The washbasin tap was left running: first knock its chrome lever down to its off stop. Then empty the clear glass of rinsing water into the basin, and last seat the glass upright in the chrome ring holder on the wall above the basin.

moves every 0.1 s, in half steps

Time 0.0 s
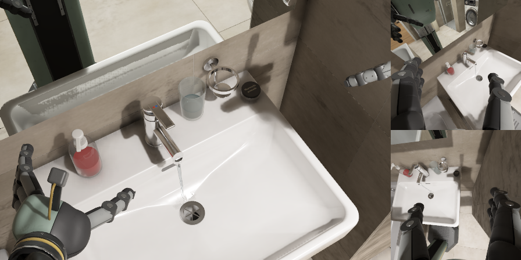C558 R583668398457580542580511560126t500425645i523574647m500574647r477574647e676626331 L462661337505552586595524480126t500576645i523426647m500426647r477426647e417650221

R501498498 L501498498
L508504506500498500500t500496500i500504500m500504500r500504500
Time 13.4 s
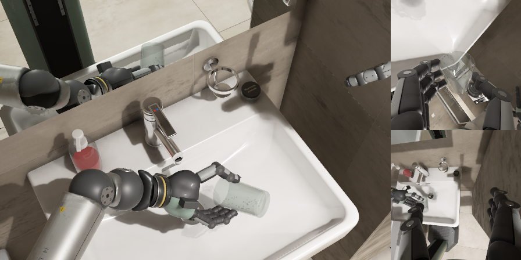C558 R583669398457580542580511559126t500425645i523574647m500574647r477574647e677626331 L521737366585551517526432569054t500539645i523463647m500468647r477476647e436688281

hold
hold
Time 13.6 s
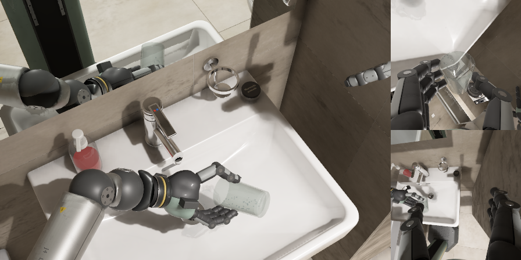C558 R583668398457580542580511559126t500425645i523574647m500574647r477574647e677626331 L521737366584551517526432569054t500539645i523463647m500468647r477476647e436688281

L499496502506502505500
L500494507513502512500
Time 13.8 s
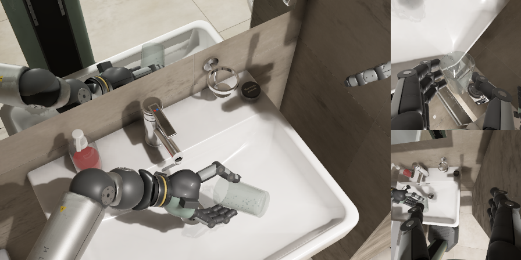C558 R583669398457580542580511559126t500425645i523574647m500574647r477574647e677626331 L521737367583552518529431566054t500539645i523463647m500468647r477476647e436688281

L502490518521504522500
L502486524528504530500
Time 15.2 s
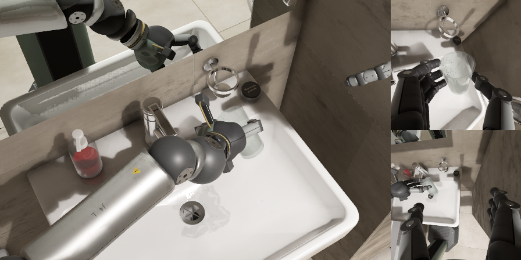C558 R583669398457580542580511559126t500425645i523574647m500574647r477574647e677626331 L524719396528566569591459502054t500539645i523463647m500468647r477476647e444665298

L502470548533506533500
L500472552533504533500
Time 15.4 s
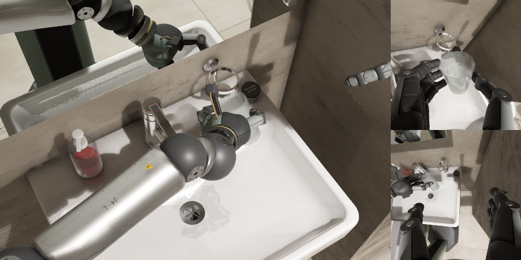C558 R583669398457580542580511559126t500425645i523574647m500574647r477574647e677625331 L524716402521561576596471496054t500539645i523463647m500468647r477476647e447663301

L498472558534504535500
L499476563534506535500
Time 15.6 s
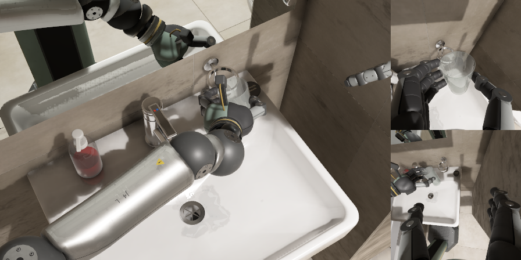C558 R583668398457580542580511559126t500425645i523574647m500574647r477574647e677625331 L524713409515553583599485491054t500539645i523463647m500468647r477476647e450661303

L493482574534506535500e541470532
L487490579532504531500e556450538
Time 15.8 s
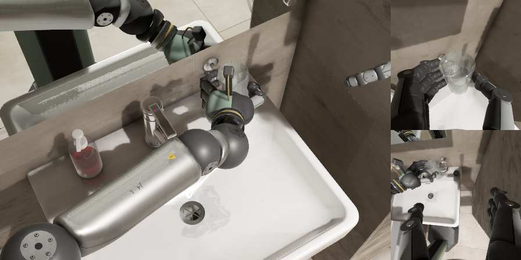C558 R583669398457580542580511559126t500425645i523574647m500574647r477574647e676626331 L523712418511544589599499489054t500539645i523463647m500468647r477476647e454658306

L481496578526504526500e561452534
L481502568519504518500e563466533
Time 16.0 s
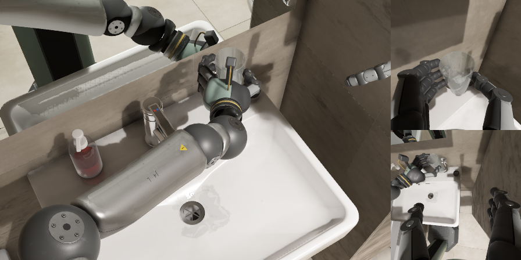C558 R583668398457580542580511559126t500425645i523574647m500574647r477574647e676625331 L522712427508537592599510488054t500539645i523463647m500468647r477476647e461653310

L484506546510502510500
L488504523505500504500
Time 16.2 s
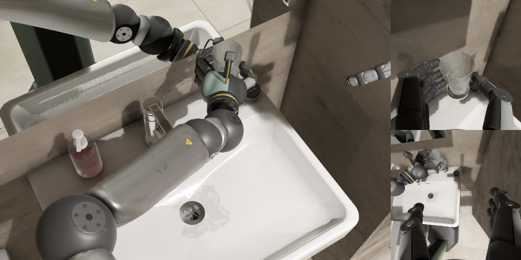C558 R583669398457580542580511559126t500425645i523574647m500574647r477574647e676626331 L520713432508535593598513487054t500539645i523463647m500468647r477476647e466651313

L491500506503500500500
L497498498
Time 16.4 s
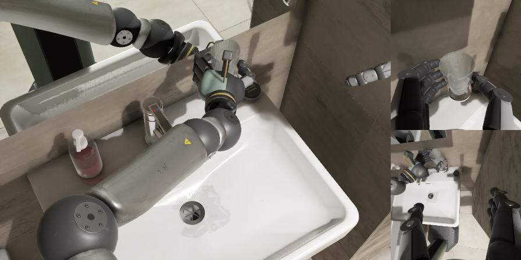C558 R583668398457580542580511559126t500425645i523574647m500574647r477574647e676625331 L520713432508534594598513487054t500539645i523463647m500468647r477476647e466651313

hold
hold
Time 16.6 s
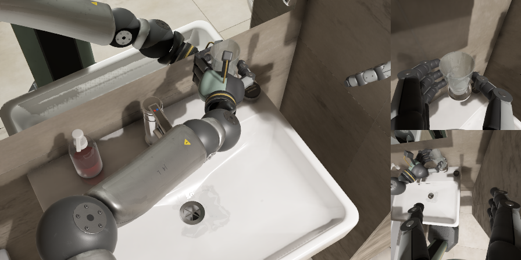C558 R583668398457580542580511559126t500425645i523574647m500574647r477574647e676626331 L520713432508534594598513487054t500539645i523463647m500468647r477476647e466652313

L501502498
L500508500499500502500
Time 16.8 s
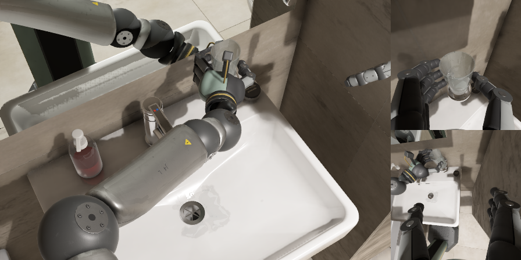C558 R583669398457580542580511559126t500425645i523574647m500574647r477574647e676626331 L520714432508534594598513487054t500539645i523463647m500468647r477476647e467652313

L498516499497500500500
L500522500496500499500
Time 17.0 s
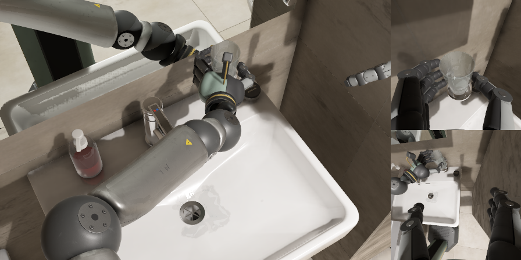C558 R583669398457580542580511559126t500425645i523574647m500574647r477574647e676626331 L520716433508536593598513487054t500539645i523463647m500468647r477476647e467653314

L500526500494500501500
L500526500494500501500
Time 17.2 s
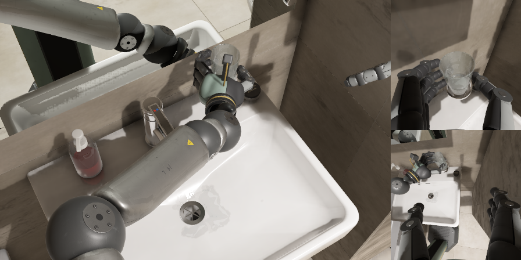C558 R583668398457580542580511559126t500425645i523574647m500574647r477574647e676626331 L520720433507538592598513487054t500539645i523463647m500468647r477476647e468654314

L498526499494500501500
L500524497
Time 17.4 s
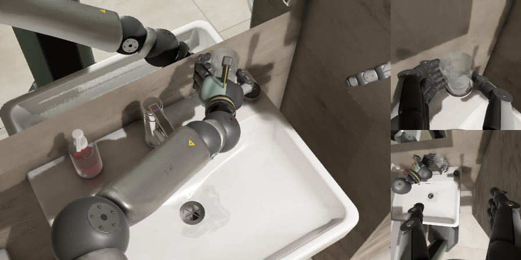C558 R583669398457580542580511559126t500425645i523574647m500574647r477574647e676626331 L520723434507540591598513486054t500539645i523463647m500468647r477476647e469656315

L500518497
L500514497
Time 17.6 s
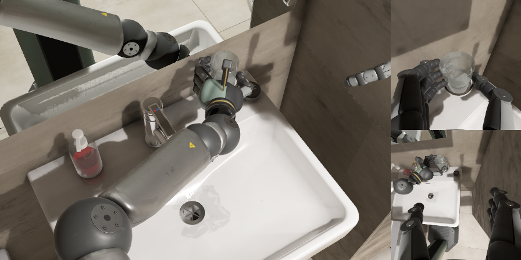C558 R583669398457580542580511559126t500425645i523574647m500574647r477574647e676626331 L520725434507540591598513487054t500539645i523463647m500468647r477476647e470657315

L500508497
L501506496
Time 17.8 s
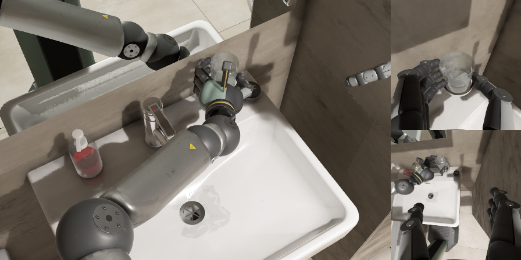C558 R583668398457580542580511559126t500425645i523574647m500574647r477574647e676626331 L520726434507540592598513487054t500539645i523463647m500468647r477476647e470658315

hold
hold
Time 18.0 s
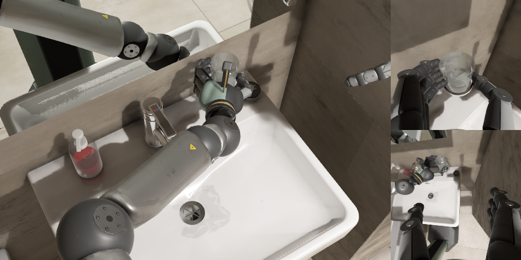C558 R583668398457580542580511559126t500425645i523574647m500574647r477574647e676626331 L520726434507539592598513487054t500539645i523463647m500468647r477476647e471658315

L498500496
hold
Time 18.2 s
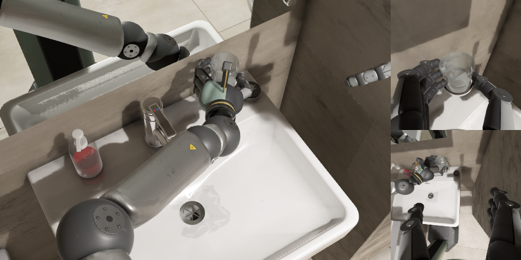C558 R583669398457580542580511559126t500425645i523574647m500574647r477574647e676626331 L520726434507539592598513487054t500539645i523463647m500468647r477476647e470658315

Lt500484497i500509499m500509498r500508498
L498498496500502500500t500495500i500503500m500503500r500503500
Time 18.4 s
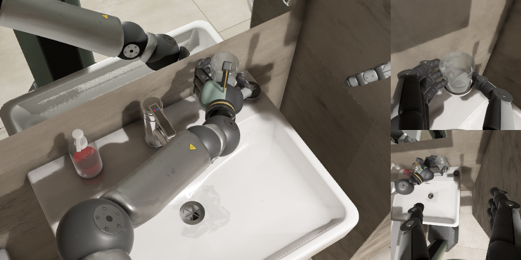C558 R583669398457580542580511559126t500425645i523574647m500574647r477574647e676626331 L520726434508540592598513486054t500539645i523463647m500468647r477476647e470658315

L498496496500506500500t500501500i500499500m500499500r500499500
hold
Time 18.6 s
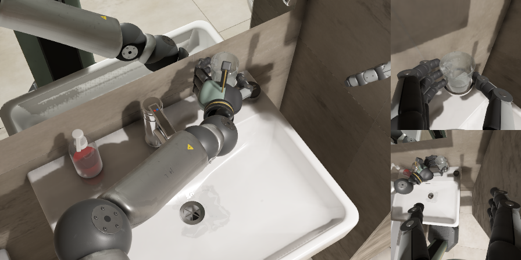C558 R583669398457580542580511559126t500425645i523574647m500574647r477574647e676626331 L520726434510540591598513484057t500541645i523462647m500467647r477475647e470658315

Li500499500m500499500r500499500
Lt500501500i500499500m500499500r500499500
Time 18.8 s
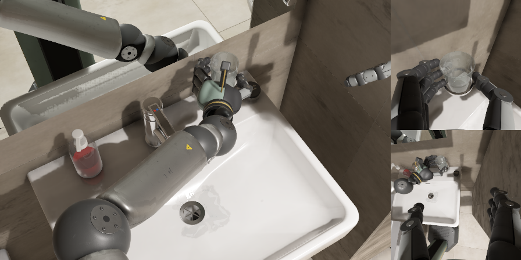C558 R583669398457580542580511559126t500425645i523574647m500574647r477574647e676626331 L520726434510540591598513484058t500541645i523461647m500466647r477474647e470658315

Lt500503500i500497500m500497500r500497500
Lt500507500i500494500m500492500r500490500
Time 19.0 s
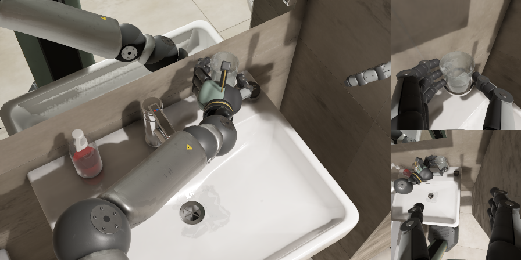C558 R583668398457580542580511559126t500425645i523574647m500574647r477574647e676626331 L520726434510540591598513484059t500542645i523461647m500465647r477473647e470658315

Lt500509500i500491500m500489500r500485500
Lt500507500r500483500
